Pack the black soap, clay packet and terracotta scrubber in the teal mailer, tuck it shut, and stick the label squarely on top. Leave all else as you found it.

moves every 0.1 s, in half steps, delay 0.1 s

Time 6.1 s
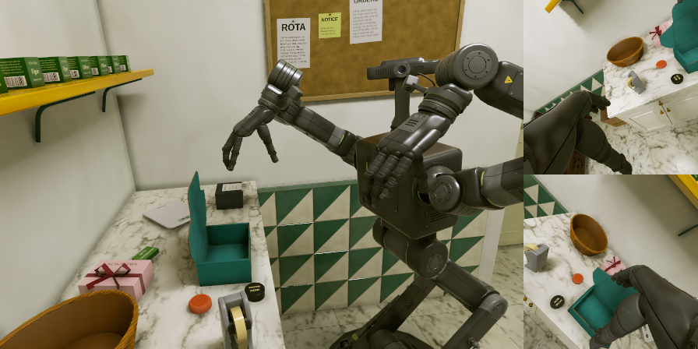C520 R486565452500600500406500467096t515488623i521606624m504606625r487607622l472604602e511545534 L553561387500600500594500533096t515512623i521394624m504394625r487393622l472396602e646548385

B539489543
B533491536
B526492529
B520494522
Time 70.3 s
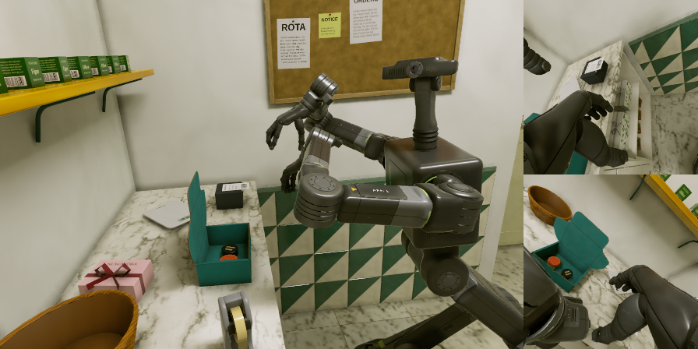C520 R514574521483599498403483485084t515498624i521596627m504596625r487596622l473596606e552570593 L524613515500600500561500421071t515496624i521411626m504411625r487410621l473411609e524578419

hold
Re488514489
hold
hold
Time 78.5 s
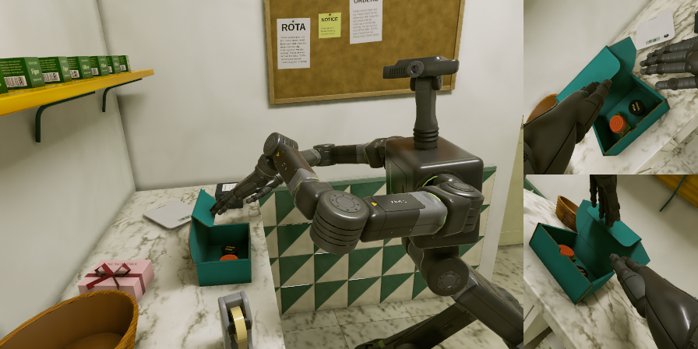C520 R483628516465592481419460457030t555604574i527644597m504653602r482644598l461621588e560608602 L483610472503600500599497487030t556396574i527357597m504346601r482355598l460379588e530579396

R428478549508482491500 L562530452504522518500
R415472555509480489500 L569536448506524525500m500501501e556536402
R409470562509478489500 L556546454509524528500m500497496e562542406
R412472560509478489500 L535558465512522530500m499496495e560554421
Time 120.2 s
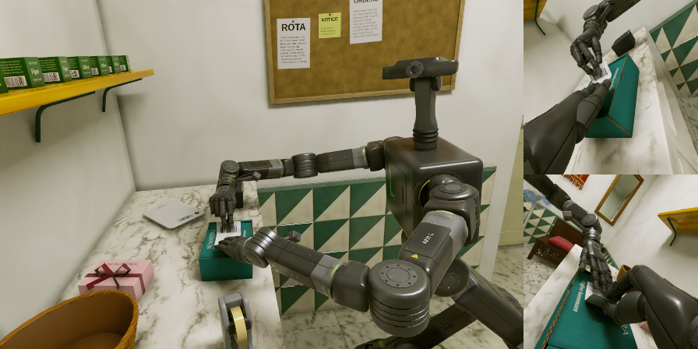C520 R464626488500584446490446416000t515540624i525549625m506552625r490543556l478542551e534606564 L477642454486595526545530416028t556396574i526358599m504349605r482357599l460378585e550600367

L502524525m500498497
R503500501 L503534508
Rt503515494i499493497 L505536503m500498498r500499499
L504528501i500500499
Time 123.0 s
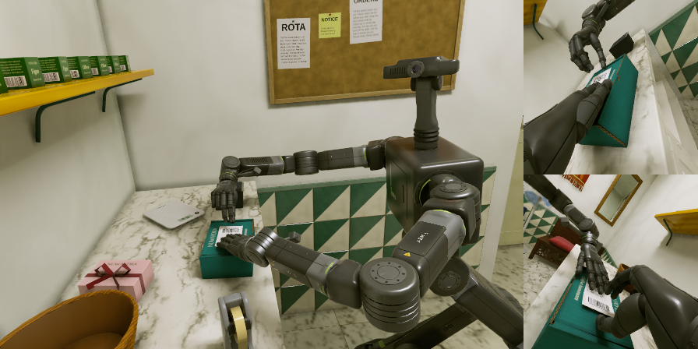C520 R464624499500584446490446417036t518517624i523568625m507568625r490540566l479540559e535605568 L477645460483594528543533416030t556396574i528356597m505345601r483355597l460378585e547602370

R506440589503502501500t497507500 Lm498511511
R518438593503508503500e529470570 Li498505505r498507507
R534440590506514504500e550474595 Lr497506506
R546444590506520504500t500501500 Lm498512511
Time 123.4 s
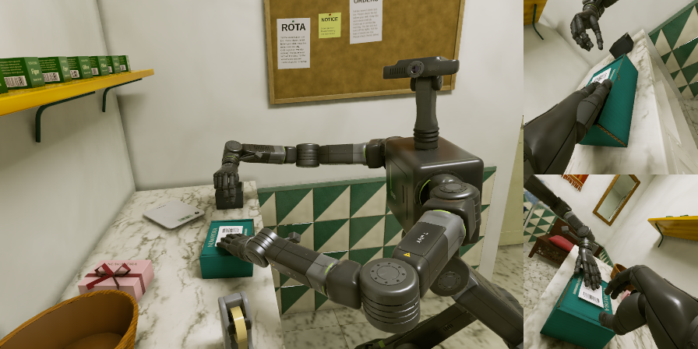C520 R466613516497585447488447416029t515524624i523568625m507568625r490540566l479540559e538601577 L477645460483594528543533416030t556396574i527357597m505346601r483355597l460378585e547602370

R551452578506520504500 Li498505505r497507506
R544460563506518504500 Lm498512511
R531474538505512503500 Lm498512512r498506506
R514486516503506501500 Li499505505m499512512r499507507
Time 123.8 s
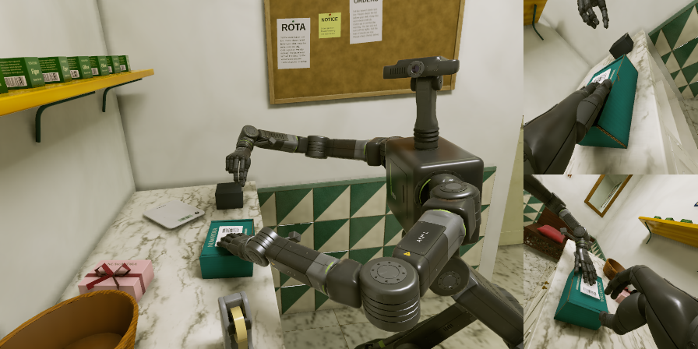C520 R474605530488586451479450416029t515525624i523568625m507568625r490540566l479540559e551598595 L477645461483594528543533416029t556396574i526357597m504347601r482356598l460378585e547602370

Lr499507508
Lr499507507
Lm499512512r499506507
Lr499506506
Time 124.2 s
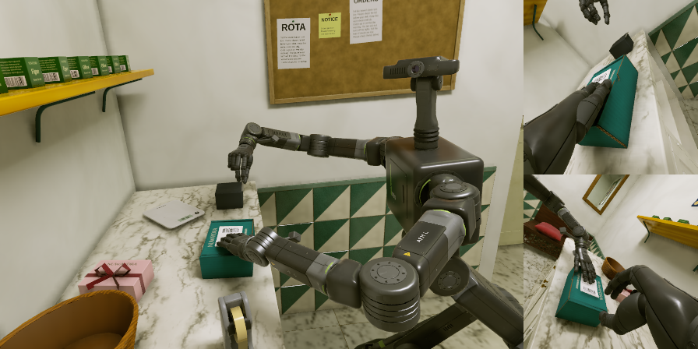C520 R475604532487587452478450416029t515525624i523568625m507568625r490540566l479540559e553597598 L477645461483594528543533416029t556396574i526358597m504347601r482356598l460378585e547602370

R501498497 Li499505505m499512512r499505506
L503508489
L501482491
L503468516r499505505
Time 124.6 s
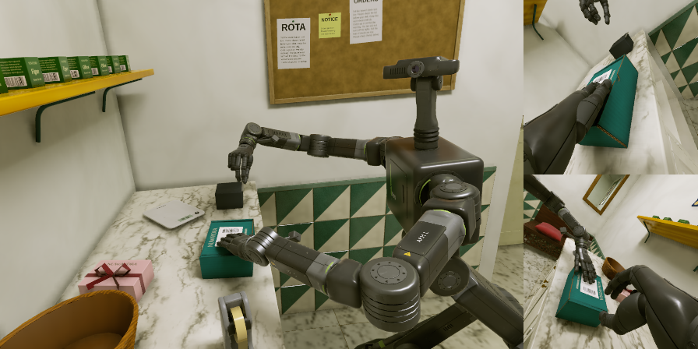C520 R475604532487587452478450416029t515525624i523568625m507568625r490540566l479540559e553597598 L477644460484595528543532416028t556396574i526359599m504347603r482356599l460378585e547602370

L504472558494500494500i499503504r499501501
L509494579i501497497m499508507r501498498e456482546
L508518569i501495495m501504504r501496495e466496538
L506534538497502499500m502502502r501496496e479504526
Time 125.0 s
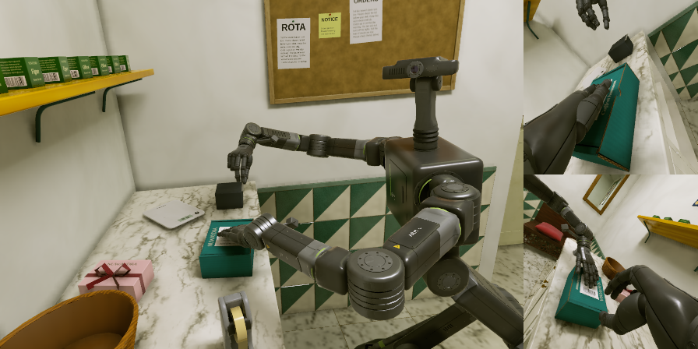C520 R475604531487587452478450416029t515525624i523568625m507568625r490540566l479540559e553597598 L477641469486596526544529415022t556396574i526361601m501357612r482358602l460378585e543598375

L505544515i501497497m503501502
L503542501m504503503
L504532499m504504504
L504522499m504505506r501503503
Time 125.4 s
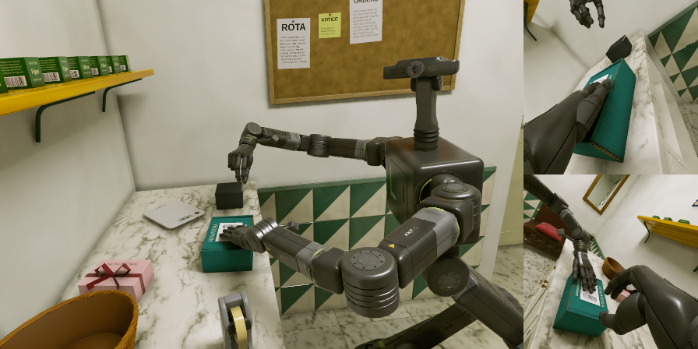C520 R475604531487587452478450416029t515525624i523568625m507568625r490540566l479540559e553597598 L477645473484595528543532416030t556396574i527356596m503345601r482354597l460378585e541600377

Li499501501m504505505
Lr500503503
L504514501i499502502m504508508r499502502
L504500501i499502502m504507507r499502502
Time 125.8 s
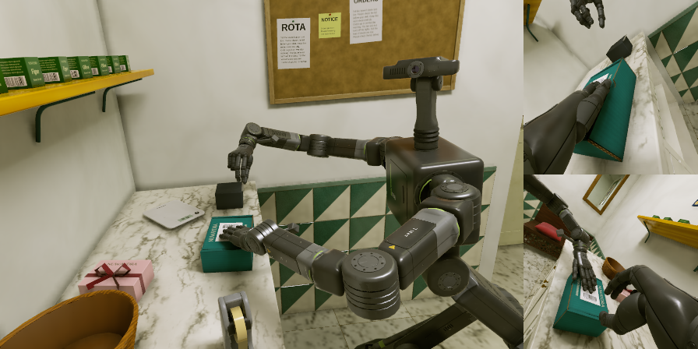C520 R475604531487587452478450416029t515525624i523568625m507568625r490540566l479540559e553597598 L477645473484594529543533416031t556396574i527356596m503345600r483354596l460378585e541600377

L504482501i499502502m504508508
L504464501m504506506r500502502
L505452503i500499500m504505504r500500501
L503454516m503503501r500499500
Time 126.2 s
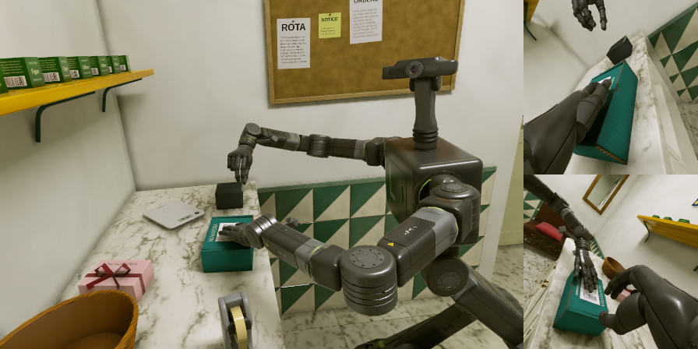C520 R475605532487587452478450416029t515525624i523568625m507568625r490540566l479540559e553597598 L477641473486595526544530415026t556396574i526357597m506352609r482356598l460378585e541599377

L498466532m499497496
L495494537i500500499m497495495r500499499
L495516531i500499498m497493493r500499498
L497534518e490510516
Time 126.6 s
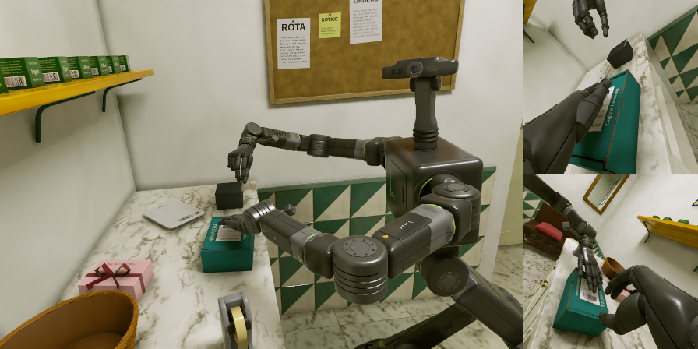C520 R475604532487587452478450416029t515525624i523568625m507568625r490540566l479540559e553597598 L477637478487596525544528415028t556396574i526357598m505349606r482354597l460378585e538596381

L500538506i500499498e496512508
L502536499m500501500r500499498
L503532497i501498497
L503530497i501498497m500499498
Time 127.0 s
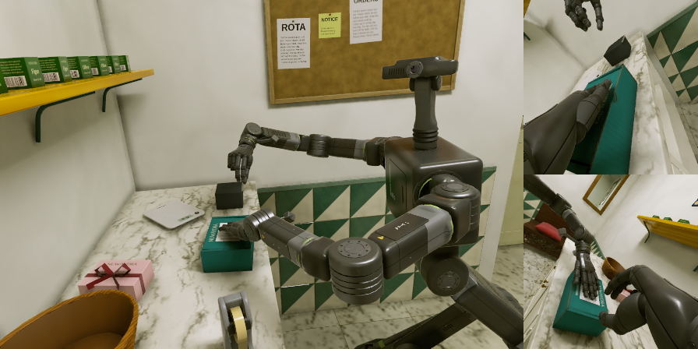C520 R475604532487587452478450416029t515525624i523568625m507568625r490540566l479540559e553597598 L476643480486596526544529415028t556396574i526358600m504348604r482357600l460378585e536597383

L503532497m500499498r500498498
L504530499i501498497m500499498
Lm500503503r500499498
Li501499498m500504503r500499499
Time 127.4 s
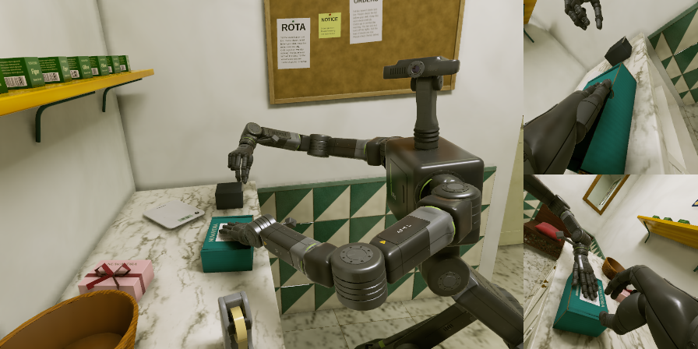C520 R475604531487587452478450416029t515525624i523568625m507568625r490540566l479540559e553597598 L476645480484595528543533416031t556396574i527356596m504344599r482353596l460378585e537600382

Li501500499m500504503r500501500
Li501500499m500504503
R501498502t500494500i500506500m500506500 L504502499i501500499m500505503r500502501
R502496506t500489500i500512500m500512500 L504476499i501500498m500504503r499501500
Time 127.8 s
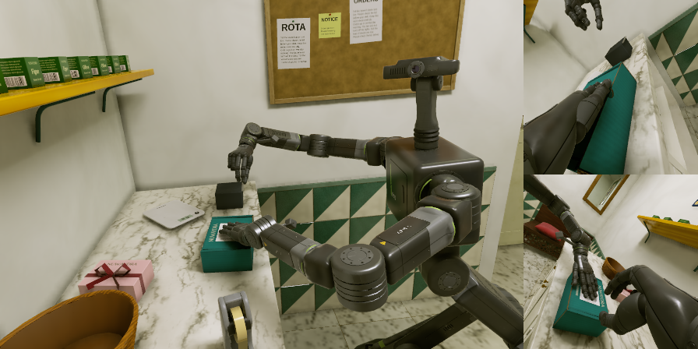C520 R475604531487587452478450416029t515525624i523568625m507568625r490540566l479540559e553597598 L476645480484594529543533416031t556396574i527355596m504344600r483353596l460378585e537601382

R504496511t500484500i500516500m500516500 L504446494i501500498m500503500r499501500
R506492513t500482500i500517500m500518500 L507420489494498496500i501497495r499500498e499452496
R509492514t500486500i500513500 L514414466497494497500i500498497m500499499
R509492514t500492500 L522432434495488497500i500498498m500498500r500496496
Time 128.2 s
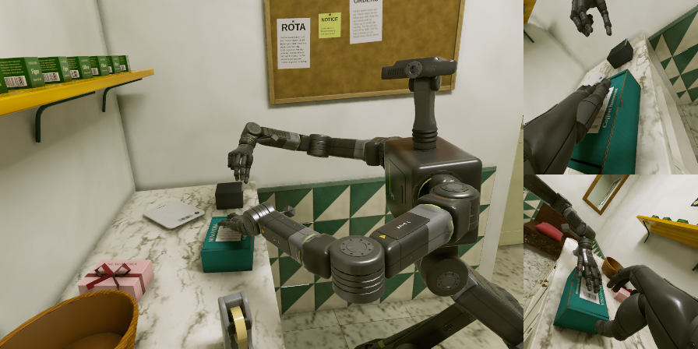C520 R475604534487587452478450416065t515507625i523587625m507587625r490540566l479540559e554597598 L477636479486596526544529415029t556396574i527357597m504347600r482357600l460378585e537596382

R509494516 L530454406494484496500i500498498
R507494515 L530464393495480497500m500500502
R507494515 L531464391497480497500i500498498m500501502r501500500e569480433
R505494515 L532464393497480497500r500502502e574480436
